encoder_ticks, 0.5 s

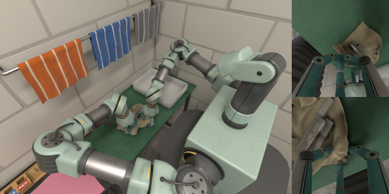R joints 98 23 -121 122 -127 73 60, 409 -80 836, 12 4 -99, -92 -38 -12, 47, tips 0 -31 146, 28 15 146, -28 15 146. L joints 101 30 -109 117 -107 73 66, 421 61 915, 0 -20 -98, 100 0 0, 0, tips 0 9 143, 5 -3 142, -5 -4 142. Torso joints 346. Base. Camera 49 362 1625, 45 -53 -72, -78 -62 -3
3162,2314,677,3435,604,2877,2729,47,0,-31,146,28,15,146,-28,15,146,3198,2386,809,3385,829,2878,2794,0,0,9,143,5,-3,142,-5,-4,142,346,0,0,2048

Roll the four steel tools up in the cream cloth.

3157,2314,674,3436,594,2876,2734,24,0,-22,145,17,10,145,-17,10,145,3199,2386,809,3386,829,2878,2794,27,0,-14,127,-22,12,117,21,12,117,346,0,0,2048
